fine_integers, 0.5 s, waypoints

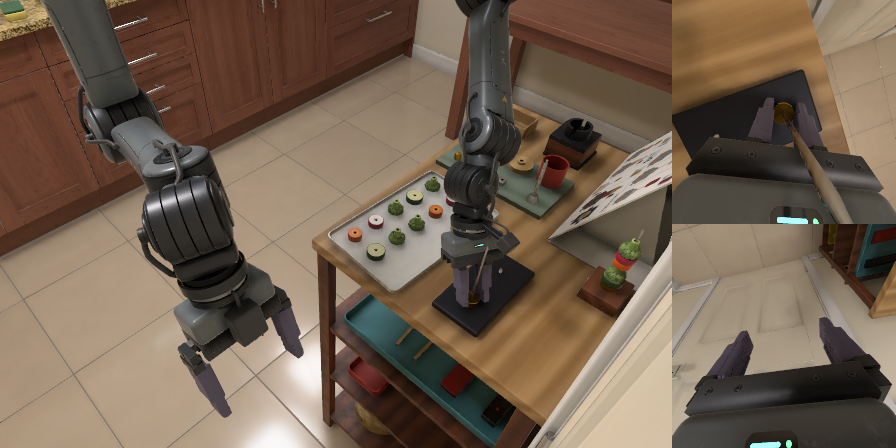R 456 -308 233, 34 0 -94, 0 100 0, 94. L 501 113 37, 37 -20 -91, -47 -88 0, 29. Base. Camera 725 -443 760, -51 49 -71, 69 72 0
45574,-30849,23267,-3,27988,24,9400,50090,11273,3673,28746,-7235,6355,2944,0,0,0

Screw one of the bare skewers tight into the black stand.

45574,-30907,23293,-5,27991,16,9400,50049,11284,3662,20181,-19533,4434,16,-6,23,0
